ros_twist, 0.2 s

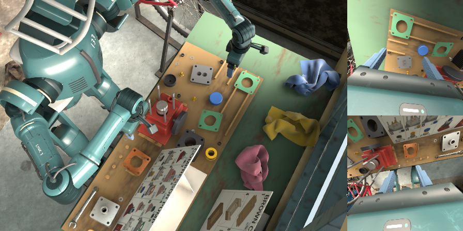R 351 -83 278, 0 0 -100, 0 -100 0, 55. L 515 353 173, -1 0 -100, 1 -100 0, 96. Base. Camera 750 -527 1696, -20 35 -91, 87 48 -1

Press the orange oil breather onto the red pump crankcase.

right_twist: {linear: {x: 0.002, y: -0.251, z: -0.125}, angular: {x: 0.00, y: 0.00, z: 0.00}}
right_gripper: {position: 0.038}
left_twist: {linear: {x: 0.147, y: 0.084, z: -0.209}, angular: {x: -0.04, y: 0.01, z: 0.00}}
left_gripper: {position: 0.096}
cmd_vel: {linear: {x: 0.000, y: 0.000}, angular: {z: 0.00}}
